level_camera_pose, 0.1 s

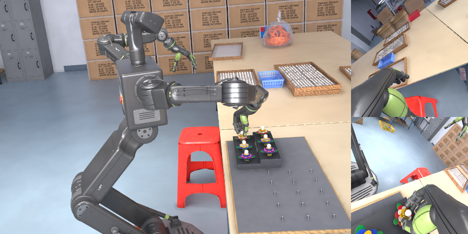R 229 742 1716, 0 100 -1, -48 1 88, 24, tips 15 27 124, 21 67 125, 4 66 125, -12 67 122, -27 69 109. L 0 561 2230, 0 100 0, -98 0 -21, 96, tips 15 12 123, 21 -106 124, 4 -106 125, -13 -107 122, -28 -104 102. Base. Camera 815, -3 35 94, 100 9 0
R557686679500600499452501588024t500500500i500500500m500500500r500500500l500500500 L500640808500600500402500479096t500500500i500500500m500500500r500500500l500500500 B500500500

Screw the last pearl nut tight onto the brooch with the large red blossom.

R557686679500600499417500556025
